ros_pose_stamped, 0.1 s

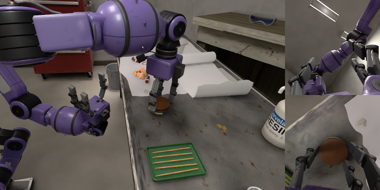R 818 -132 818, -1 0 -100, 71 71 0, 74. L 587 -81 864, -1 -19 98, -67 -73 -15, 94. Camera 657 -597 1169, 17 81 -56, 98 -17 5
right_pose: {position: {x: 0.8180, y: -0.1317, z: 0.8179}, orientation: {x: -0.382, y: -0.924, z: 0.000, w: 0.003}}
right_gripper: {position: 0.0741}
left_pose: {position: {x: 0.5873, y: -0.0810, z: 0.8641}, orientation: {x: 0.032, y: -0.092, z: 0.929, w: 0.358}}
left_gripper: {position: 0.0940}

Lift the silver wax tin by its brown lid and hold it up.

right_pose: {position: {x: 0.8119, y: -0.1309, z: 0.8431}, orientation: {x: -0.381, y: -0.924, z: -0.001, w: 0.002}}
right_gripper: {position: 0.0629}
left_pose: {position: {x: 0.5878, y: -0.0876, z: 0.8624}, orientation: {x: 0.010, y: -0.030, z: 0.927, w: 0.374}}
